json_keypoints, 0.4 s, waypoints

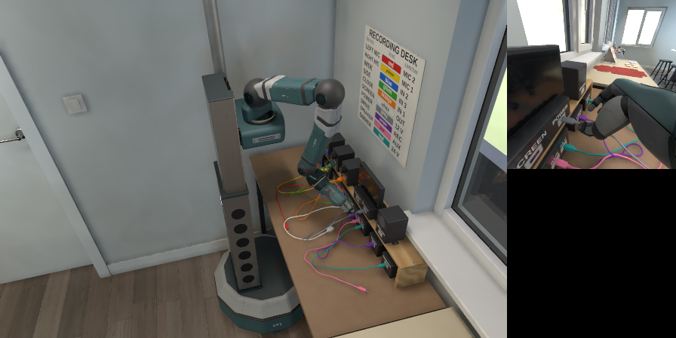R 327 -333 168, 63 -13 -77, -5 -99 12, 16, tips 15 25 124, 15 69 125, 7 44 74. Base. Camera -186 -1339 1219, 11 79 -60, 97 -21 -9
{"arm": {"points": [252.0, -318.0, 260.4, 327.9, -315.5, 165.8, 326.2, -351.0, 170.3], "thumb": [14.9, 25.4, 124.0], "index": [15.0, 68.7, 125.1], "middle": [6.7, 43.8, 74.1]}, "base": [0.0, 0.0, 0.000]}

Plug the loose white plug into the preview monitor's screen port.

{"arm": {"points": [263.7, -328.8, 270.0, 314.8, -292.9, 166.0, 314.1, -329.2, 159.6], "thumb": [15.0, 24.6, 123.7], "index": [14.8, 69.4, 125.1], "middle": [6.6, 43.8, 74.2]}}
